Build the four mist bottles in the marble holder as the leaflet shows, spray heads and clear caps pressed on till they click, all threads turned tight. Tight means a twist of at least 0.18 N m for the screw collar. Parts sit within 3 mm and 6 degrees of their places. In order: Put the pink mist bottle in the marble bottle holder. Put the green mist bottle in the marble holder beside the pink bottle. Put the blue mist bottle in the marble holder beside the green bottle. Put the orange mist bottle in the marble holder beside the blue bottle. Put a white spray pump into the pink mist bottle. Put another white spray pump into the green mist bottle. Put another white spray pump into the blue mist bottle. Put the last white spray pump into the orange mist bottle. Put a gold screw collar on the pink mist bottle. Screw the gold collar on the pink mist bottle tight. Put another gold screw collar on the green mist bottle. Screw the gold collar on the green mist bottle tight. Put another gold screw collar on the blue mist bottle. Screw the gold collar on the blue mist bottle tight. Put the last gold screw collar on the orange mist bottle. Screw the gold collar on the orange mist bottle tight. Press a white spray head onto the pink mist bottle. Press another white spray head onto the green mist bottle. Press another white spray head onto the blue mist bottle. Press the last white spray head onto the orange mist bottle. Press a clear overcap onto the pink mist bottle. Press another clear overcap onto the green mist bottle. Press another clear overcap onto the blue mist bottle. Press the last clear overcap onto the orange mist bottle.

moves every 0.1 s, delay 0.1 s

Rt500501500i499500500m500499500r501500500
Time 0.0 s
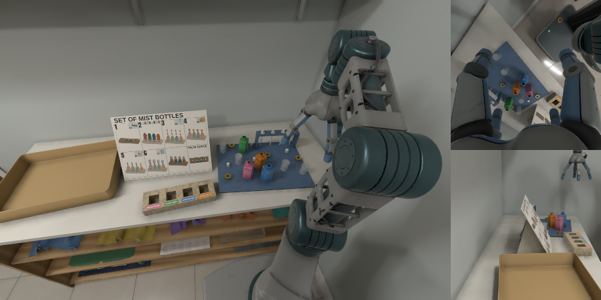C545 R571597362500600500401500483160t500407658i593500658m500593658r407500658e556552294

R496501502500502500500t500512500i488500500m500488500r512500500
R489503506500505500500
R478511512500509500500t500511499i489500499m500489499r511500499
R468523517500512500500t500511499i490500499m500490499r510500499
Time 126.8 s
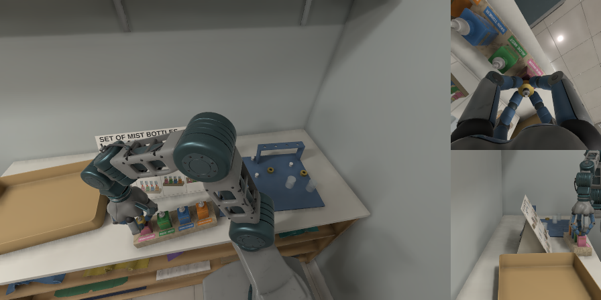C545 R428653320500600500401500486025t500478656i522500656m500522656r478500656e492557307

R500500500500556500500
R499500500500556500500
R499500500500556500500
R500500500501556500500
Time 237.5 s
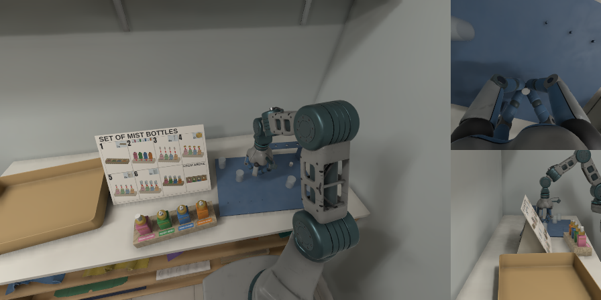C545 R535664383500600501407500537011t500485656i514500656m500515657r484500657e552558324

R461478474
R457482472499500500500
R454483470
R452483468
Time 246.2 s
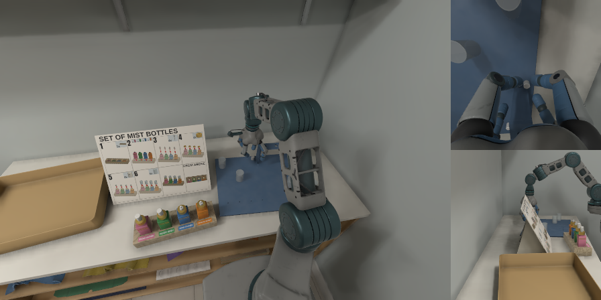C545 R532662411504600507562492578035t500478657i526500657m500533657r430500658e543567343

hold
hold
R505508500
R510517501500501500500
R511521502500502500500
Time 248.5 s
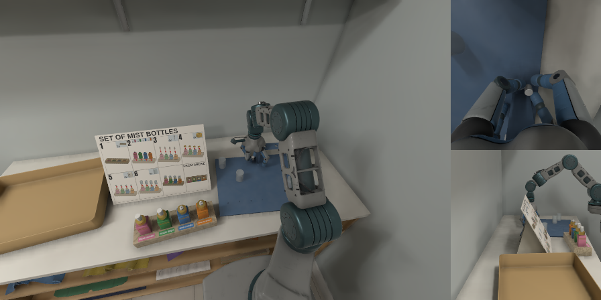C545 R536674412504600507563492577018t500488658i526500657m500526658r430500658e545571347

Rt500508496
hold
Rm500496499
Rt500504497m500494498
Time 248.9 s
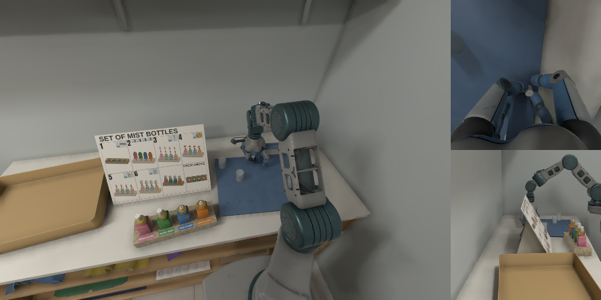C545 R536674412504600507563492577014t500494656i526500657m500527658r430500658e545571347

Rt500503497
Rt500502498
Rt500501499
hold
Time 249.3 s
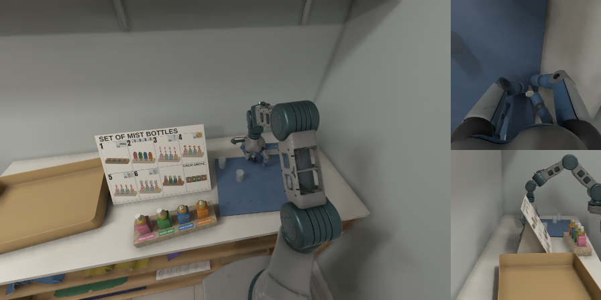C545 R536674412504600507563492577013t500494655i526500657m500527658r430500658e545571347

hold
hold
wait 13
R499500500
R494499499
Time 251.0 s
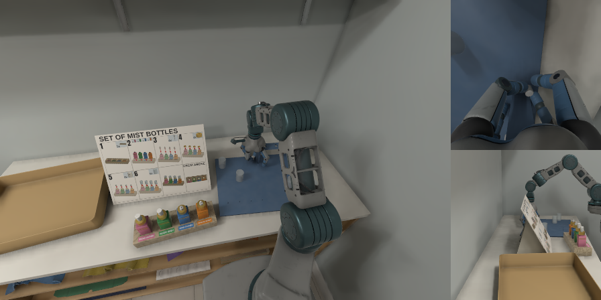C545 R536674412504600507563492577014t500493655i526500657m500526658r430500658e544571347

R488498498
R483498496
R482499494
R482500493
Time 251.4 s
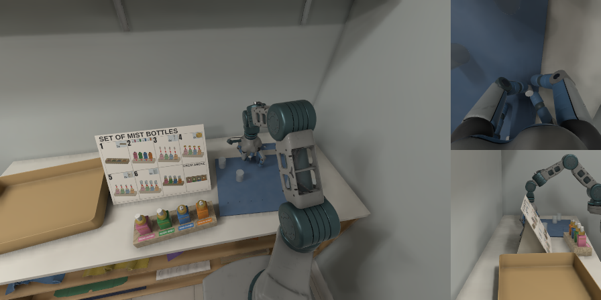C545 R531673411504600507563492577014t500493655i526500657m500526658r430500658e542570346

R484500494
R488501496
R492501497
R495501498
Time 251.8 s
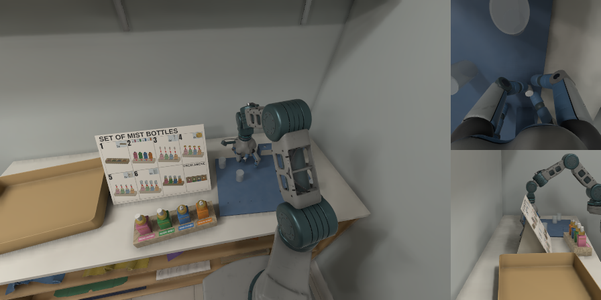C545 R524674408504600507563492577014t500493655i526500657m500526658r430500658e538570345

R496501499
hold
hold
hold
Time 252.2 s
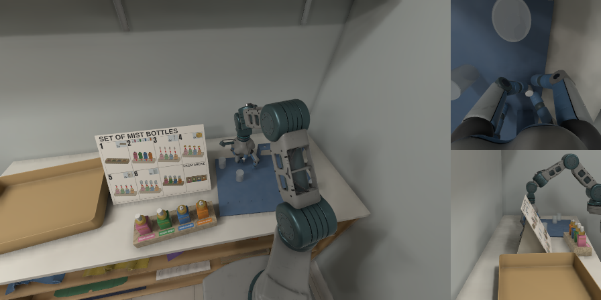C545 R523674408504600507563492577014t500493655i526500657m500526658r430500658e538570345

Rt500501500m500499500
Rt500501500m500499500
R501500501499501501500t500499500m500501500r501500500
R503500503497501502500r504500500
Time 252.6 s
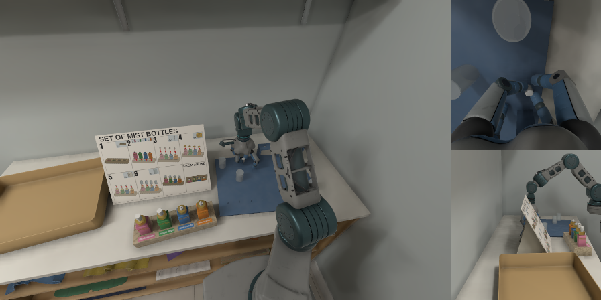C545 R524674408504600507564492577015t500492656i526500657m500527659r430500658e538570346

R504500504495500502500r507500500
R503500504496499502500r509500500
R502500503497500502500r509500500
R502500502498500501500r510500500
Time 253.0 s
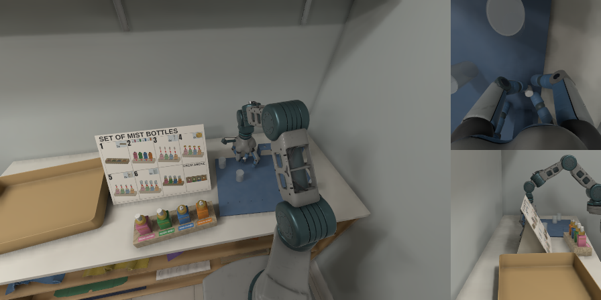C545 R525674410501600501564499577016t500492656i526500657m500527658r438500658e539572349

Rr510500500
R500500501r510500500
Rr510500500
Rr510500500
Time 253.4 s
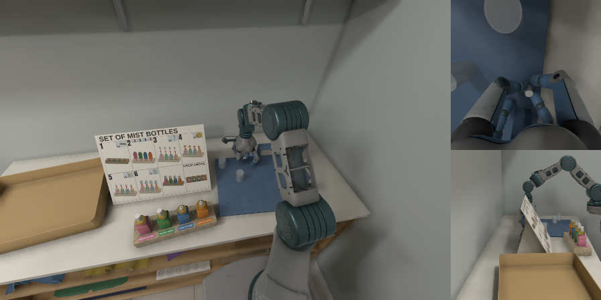C545 R525674410500600500563499577016t500492656i526500657m500527658r450500658e539572349

Rr510500500
Rr510500500
Rr510500500
Rr510500500
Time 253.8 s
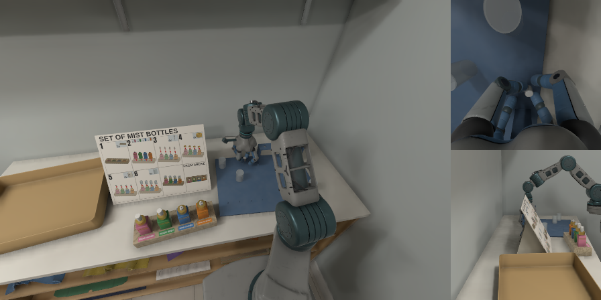C545 R525674410501600500563499577016t500492656i526500657m500527658r462500658e539572349

Rr510500500
Rr508500500
hold
hold
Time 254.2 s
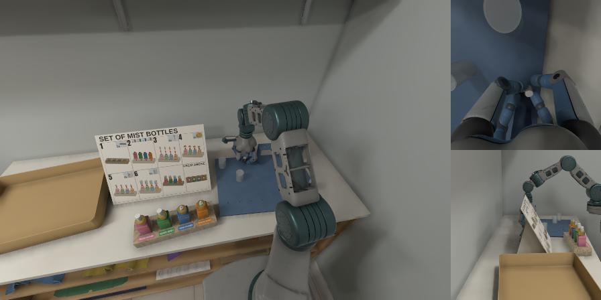C545 R525674410501600500563499577016t500492656i526500657m500527658r472500658e540572349

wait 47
Rt500496500m500502500r501500500
hold
Rm500501499
Rt500496499
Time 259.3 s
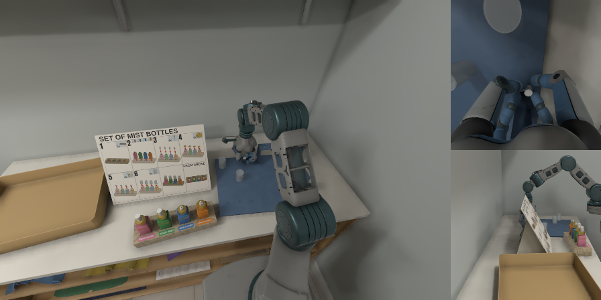C545 R525674410501600500563499577021t500488656i526500657m500529658r474500658e539572349

hold
Rt500495500
Rt500493502
Rt500493502
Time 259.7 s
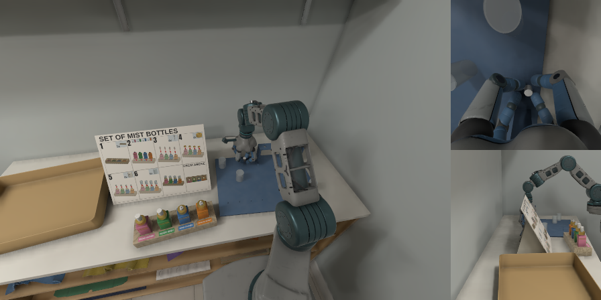C545 R525674410501600500563499577025t500484655i526500657m500528657r474500658e539572349

Rt500493502
Rt500494501
hold
hold
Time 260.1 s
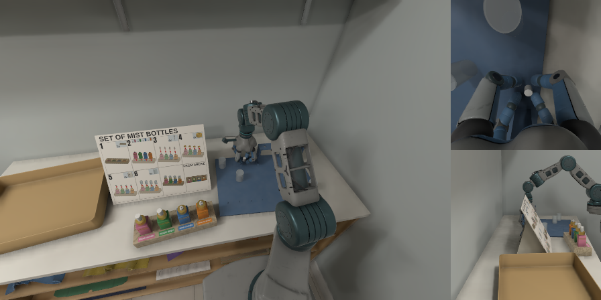C545 R525674410501600500563499577033t500476657i526500657m500528657r474500658e539572349

R502500502
R504500504
R505500505
R503500503
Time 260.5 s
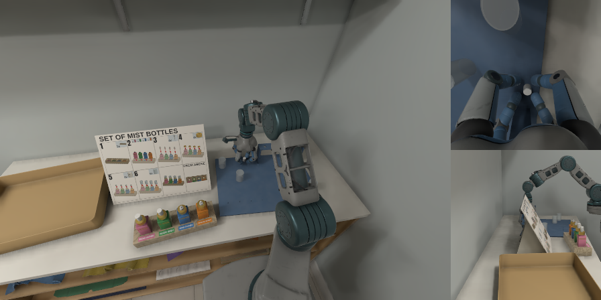C545 R526674411500600500564500577035t500474657i526500657m500528657r474500658e540573350

R501500502e504504501
Re504503499
hold
hold
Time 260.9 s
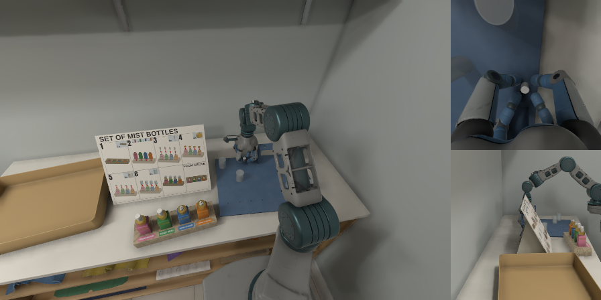C545 R527674412501600500564499577035t500474657i526500657m500528657r474500658e541574350

hold
hold
R499500499t500506500i495500500m500494500r506500500
Rt500512500i489500500m500488500r513500500
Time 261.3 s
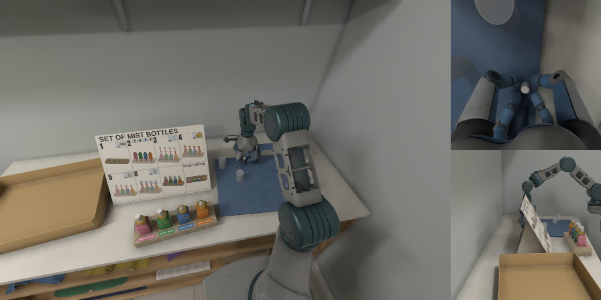C545 R527674412501600500564499577033t500475657i526500657m500527657r475500658e541574350

R499500499t500512500i489500500m500488500r513500500
Rt500505500i493500500m500489500r506500500
Rt500503500i498500500m500495500
Rt500505497i493500496m500493496r509500495
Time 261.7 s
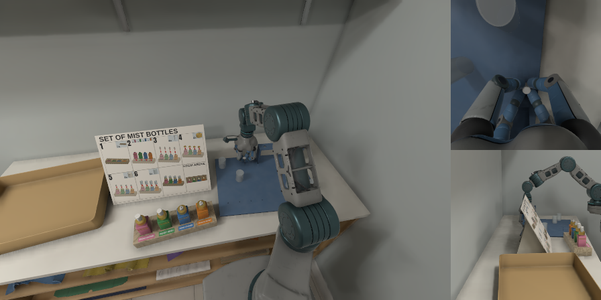C545 R526674411501600500563499577014t500484658i517500658m500517659r484500659e541574350

Rt500511494i485500491m500486491r517500490
Rt500514492i479500488m500479487r523500487
R499498499r521500488
R497488497500497501500
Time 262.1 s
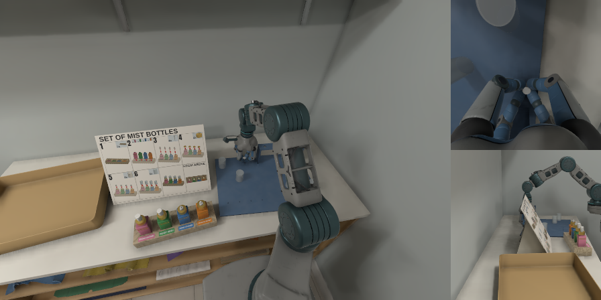C545 R526674411501600500564499577011t500486657i516500657m500516657r486500657e541574350

R493478492500493501500
R484475478500489500500
R474478465499487499500
R469481458499486499500
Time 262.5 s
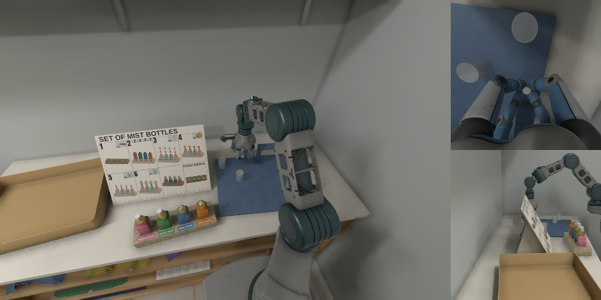C545 R519665403500600501552500586011t500486657i516500657m500516657r486500657e540567342

R468483457499486500500
R467484457500487500500
R466484456500487500500
R466484456499486500500
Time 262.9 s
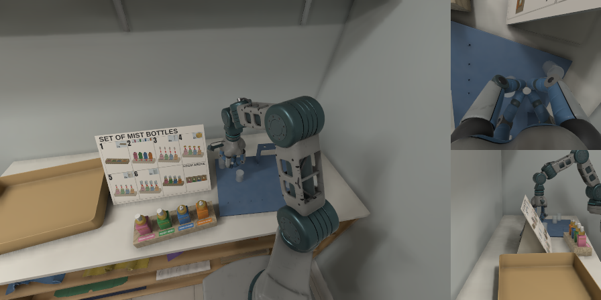C545 R505658385500600501534499594011t500486657i516500657m500516657r486500657e537559328

R467484457499486500500
R467484457499486500500
R467484456499487500500
R467484457499487500500
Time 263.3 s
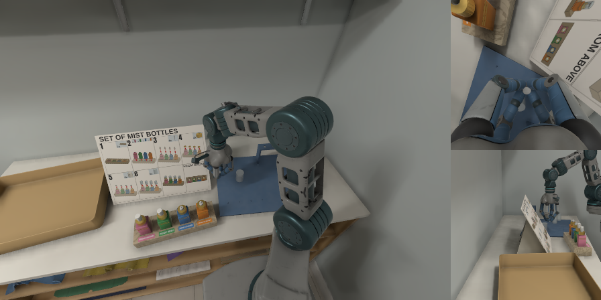C545 R491651366500600501514499599011t500486657i516500657m500516657r486500657e536555318

R467485457499486500500
R467485457499486500500
R467484457499486500500
R467484458499487500500
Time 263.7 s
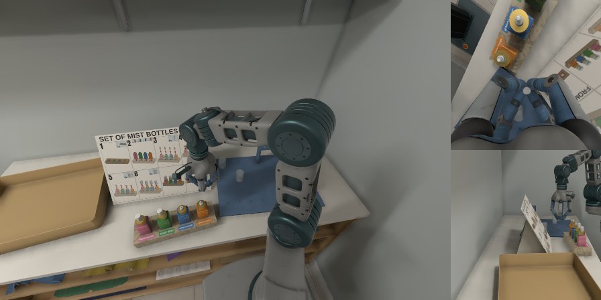C545 R476644348500600501493499600011t500486657i516500657m500516657r486500657e534553312

R468485459499487500500
R473487465500489500500
R479490472500492500500
R486493481499494500500
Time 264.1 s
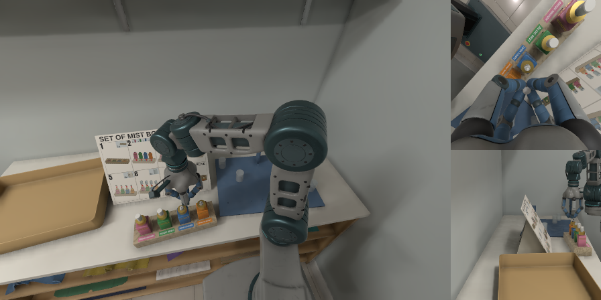C545 R465639333500600501478499597011t500486657i516500657m500516657r486500657e530553309

R491496489499496500500
R495498494
R497499496500499500500
hold
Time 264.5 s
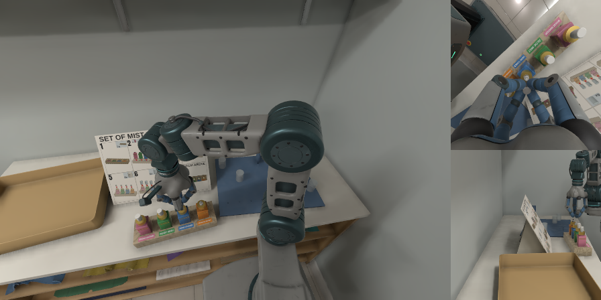C545 R462637329500600501474500597011t500486657i516500657m500516657r486500657e528553309

hold
hold
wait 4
R500508501
R500516501
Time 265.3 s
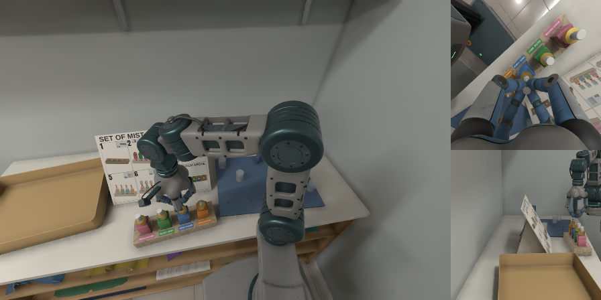C545 R462639329500600501474499596011t500486657i516500657m500516657r486500657e528553309

R500517501
R500513500
R500511500
R500510500
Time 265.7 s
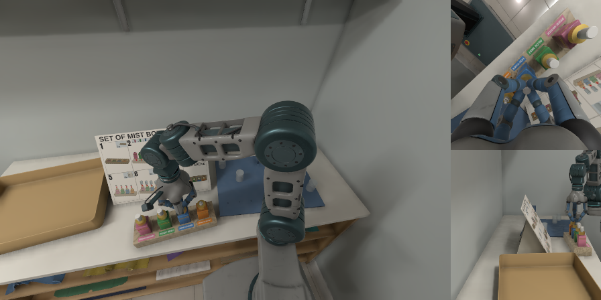C545 R462644330500600501474500596011t500487657i516500657m500516657r486500657e526553310

R500511500
R500512500
hold
R500507501
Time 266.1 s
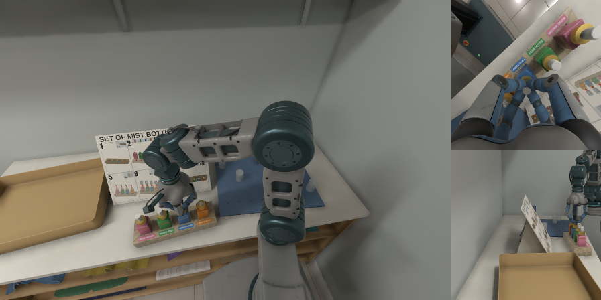C545 R461646330500600501474499596010t500486657i516500657m500516657r486500657e525553310

R500504501
R500500501
R500500501
hold
hold
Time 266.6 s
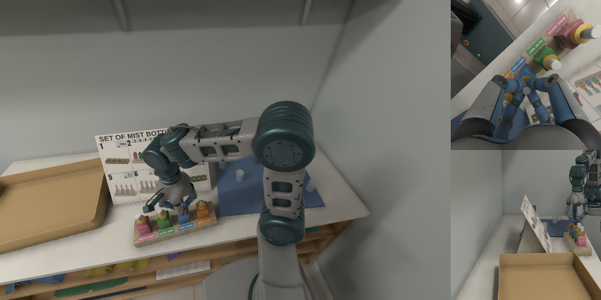C545 R462646329500600501474499596012t500486657i516500657m500517657r486500657e525553310

Rt500506497i490500495m500490495r511500495
Rt500500499i499500500m500499500r500500499
Rt500498500i502500500m500502500r498500500
Rt500496500i504500500m500504500r496500500
Rt500491501i509500500m500509500r490500500
Rt500490500i510500500m500509500r490500500
Rt500494500i505500500m500505500r493500500
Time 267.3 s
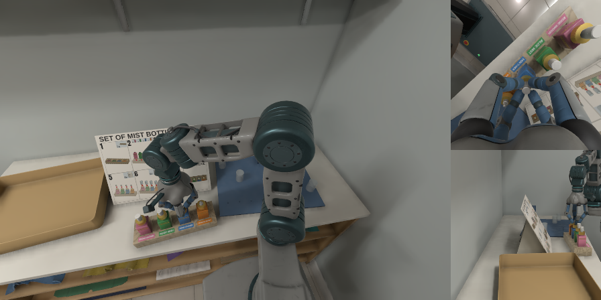C545 R462646329500600501474500596021t500481657i521500657m500521657r481500657e525553310

Rt500498500m500501500r498500500
hold
hold
R500488500
R502478501501499500500
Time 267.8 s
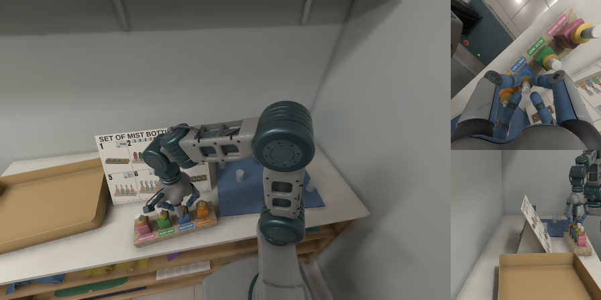C545 R462646329500600501474500596032t500475657i526500657m500526657r475500657e526553310

R514476508503497500500
R528482516505495500500
R539493522505495499500
R544503525505496499500
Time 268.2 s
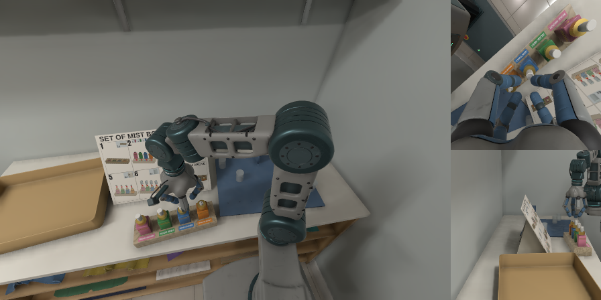C545 R470637334500600506469495595032t500475657i526500657m500526657r475500657e537552307

R547508528505495499500
R550509529506495499500
R553509530506495498500
R554510530506495498500
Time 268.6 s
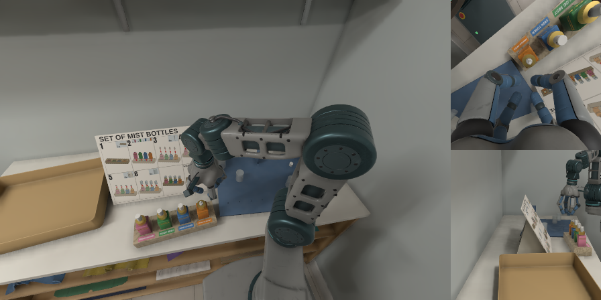C545 R490640346500599513462488592032t500475657i526500657m500526657r475500657e550552303

R555510531506495498500
R556509531507495498500
R555510531507494498500
R555510531507494498500
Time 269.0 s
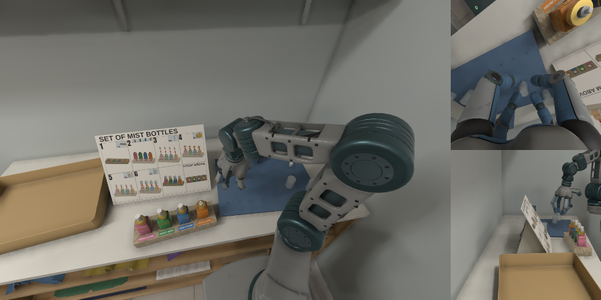C545 R514644359501598522454481587032t500475657i526500657m500526657r475500657e559552297

R556510530506495498500
R556510530506495498500e511499497
R555510530507495498500
R556510530507495498500
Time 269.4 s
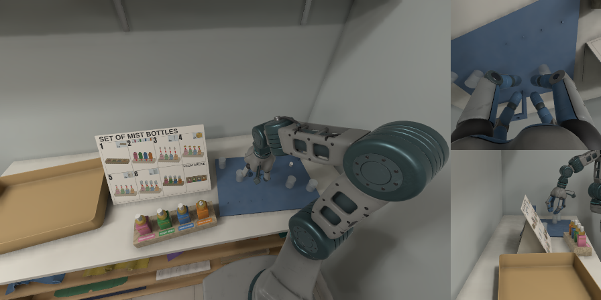C545 R535648370502596529447476582032t500475657i526500657m500526657r475500657e563552295

R554509529506495498500
R552509528506495498500
R550509527506495498500
R547508526506496498500
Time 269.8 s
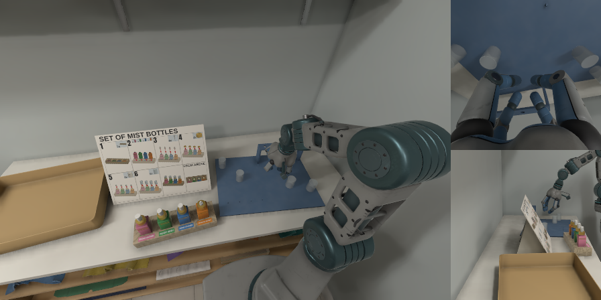C545 R561653384502592538440471574032t500475657i526500657m500526657r475500657e567553300

R544508524506496498500
R541508522506496498500
R532511517504497498500
R522514512503498499500
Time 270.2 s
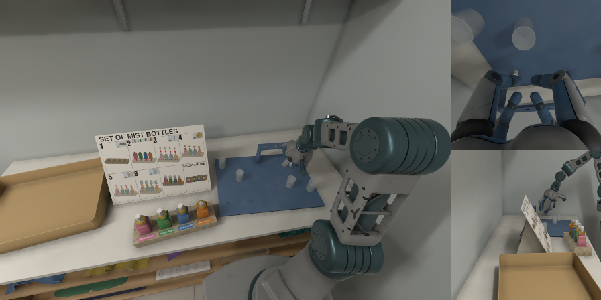C545 R580656393503589545434468568032t500475657i526500657m500526657r475500657e573556307

R511513507
R504510503
R500507502
R499505501
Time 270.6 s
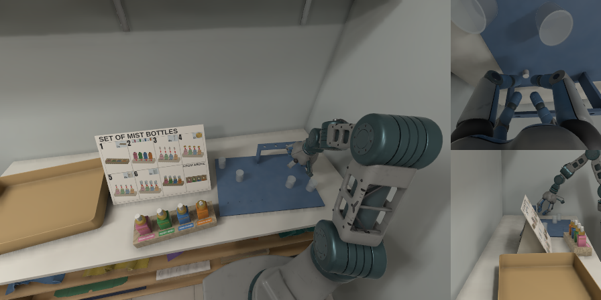C545 R585661396503588547433467567032t500475657i526500657m500526657r475500657e575557311

hold
hold
hold
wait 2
R500509504t500501499i499500499m500498499r502500499
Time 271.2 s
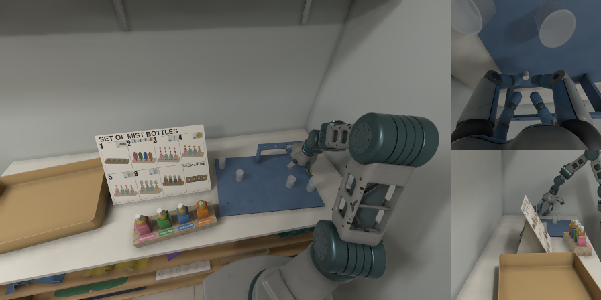C545 R585662396503588547433467567032t500475657i526500657m500526657r475500657e575557311

R500517509t500505498i492500497m500491497r509500497
R500520511t500501500i498500500m500497499r503500499
R501518509t500505498i492500497m500492496r508500496
R501514507t500499502i502500502m500503502r497500502
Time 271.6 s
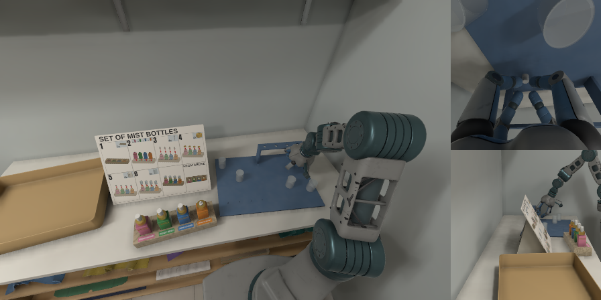C545 R585669399503589546433467567024t500477656i522500656m500521656r480500656e575561319

R500511506t500502499i497500499m500496499r504500499
R500506504t500506497i490500496m500489496r511500496
R500502501t500499501i502500502m500503502r497500502
Rm500507503r493500503
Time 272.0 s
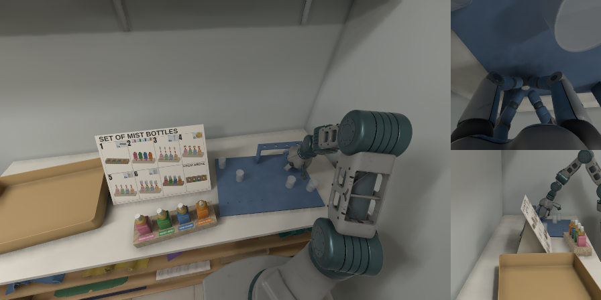C545 R585673401503588547433467567013t500482654i516500654m500514654r486500654e576563322

hold
hold
Rt500499500
Rt500505500i495500500m500496500r504500500
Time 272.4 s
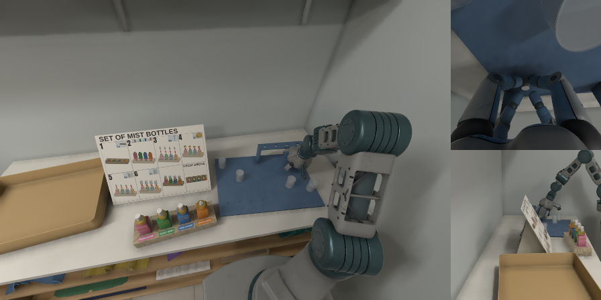C545 R585673401503588547433467567026t500478657i522500658m500523657r478500657e576563322

hold
Rm500495500r505500500
Rt500502499i496500498m500497499r503500499
Rt500505498i492500497m500492497r508500497
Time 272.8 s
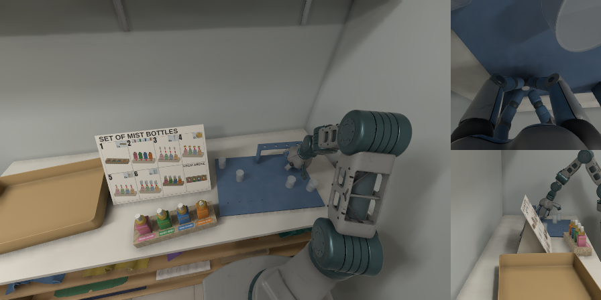C545 R585673401503588547433467567017t500482657i518500658m500519657r482500657e576563322

Rt500501500i500500501m500499500r501500500
Ri499500500m500499500r501500500
R504501495t500503499i495500497m500496498r505500498
R509501490t500503498i495500497
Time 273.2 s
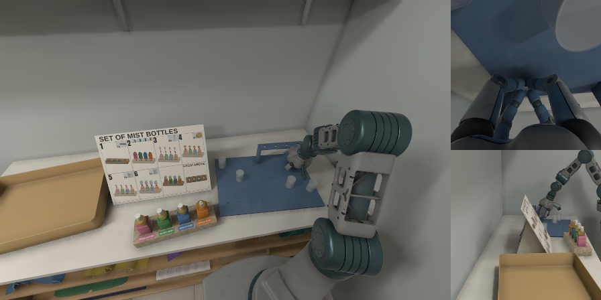C545 R585673401503588547433467567012t500484657i515500657m500515656r485500657e576562322

R512500487t500502499i497500499m500498499r503500499
R512500487
R512500488
R511500488i498500499m500499500r502500499
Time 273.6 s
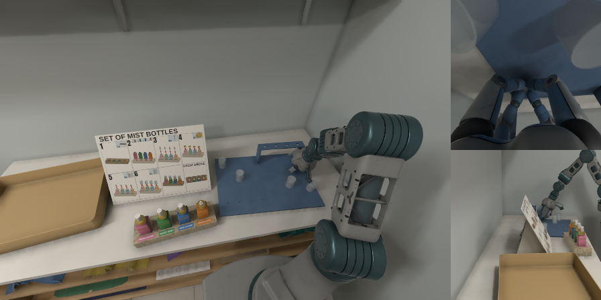C545 R590673396503588547433467567010t500485656i514500656m500514656r485500656e579561318

R510500488t500500501i499500499m500500501r501500499
R508501490t500499501
R505501495i501500500m500501500r500500501
Rm500501500
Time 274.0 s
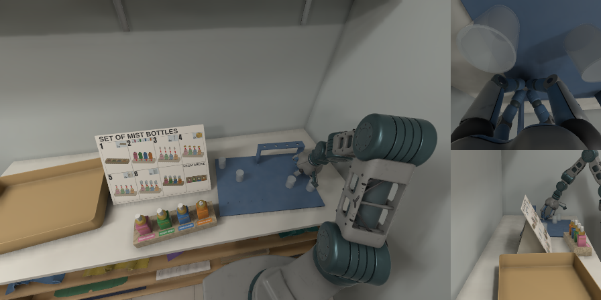C545 R594673392503588547433467567011t500485657i514500656m500515657r485500656e581561315

R500500500r499500501
Rr499500500
R500501500t500499500
Rt500497500i503500501m500503501r497500500
Rt500493500i507500501m500507501r493500500
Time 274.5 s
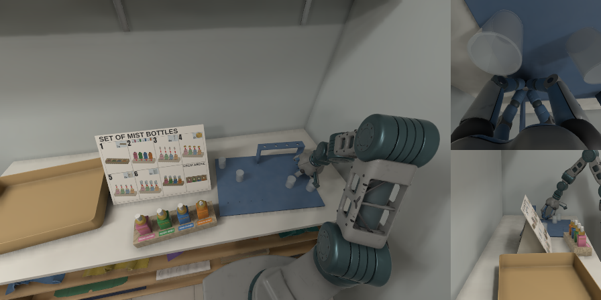C545 R594673391503588547433467567012t500484657i515500656m500516656r484500657e581561315

Rt500491500i510500501m500509501r491500501
hold
Rm500504500
R500499500t500497501i503500500m500502500r498500500
